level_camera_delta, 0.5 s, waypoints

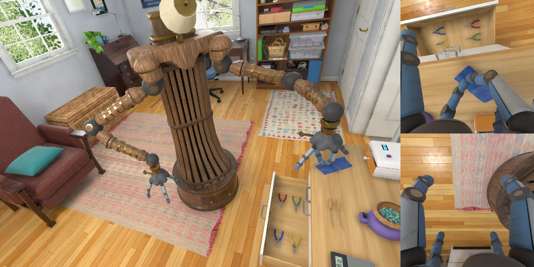R -431 1116 946, 0 100 0, 92 0 39, 195, tips 0 -110 179, 109 0 179, 0 109 179, -109 0 179. L 483 807 757, 1 100 -3, -24 3 97, 0, tips 0 10 175, 137 0 165, 0 -7 174, -136 0 166. Camera 1632, -9 58 81, 99 16 0

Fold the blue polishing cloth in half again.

R500500500500500500500t500500500m500500500r500500500 L499507500500500500517t500509504i509500493m500489505r491500493
